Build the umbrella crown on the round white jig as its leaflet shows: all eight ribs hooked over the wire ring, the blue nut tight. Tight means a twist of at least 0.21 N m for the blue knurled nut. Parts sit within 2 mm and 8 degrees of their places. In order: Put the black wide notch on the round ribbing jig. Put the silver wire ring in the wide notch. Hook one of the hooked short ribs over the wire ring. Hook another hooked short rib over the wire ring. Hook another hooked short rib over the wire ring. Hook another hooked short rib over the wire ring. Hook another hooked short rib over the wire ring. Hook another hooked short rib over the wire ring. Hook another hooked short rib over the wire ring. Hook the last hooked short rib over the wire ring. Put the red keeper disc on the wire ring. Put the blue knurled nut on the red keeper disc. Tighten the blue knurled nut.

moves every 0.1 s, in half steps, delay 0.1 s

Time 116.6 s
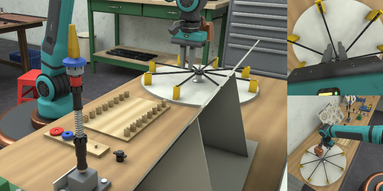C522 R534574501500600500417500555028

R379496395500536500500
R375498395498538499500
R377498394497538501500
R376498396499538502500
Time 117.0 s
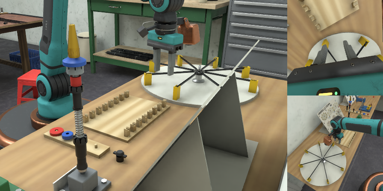C522 R513574482501600501431500572048

R377498394499538502500
R377500394499538502500
R377500394497538501500
R377500394499538502500
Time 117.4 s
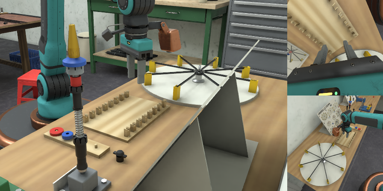C522 R491574463501600501450500587048

R376498396499538502500
R376498396498538504500
R376498396498538504500
R379504395499534502500
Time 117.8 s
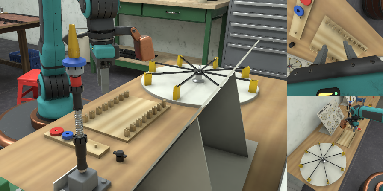C522 R468574444501600501472499596048

R379512395499526502500
R394532406497516501500
R415560427
R448574456
